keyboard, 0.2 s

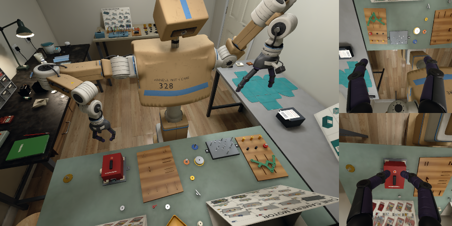R -336 699 496, 1 100 -1, 98 0 20, 22, tips 0 -20 146, 0 19 146. L 358 410 557, 0 100 0, -98 0 -20, 126, tips 0 75 146, 0 -74 147. Base. Camera 888, -1 71 70, 100 1 0

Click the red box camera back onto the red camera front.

R> r1 w2 x1
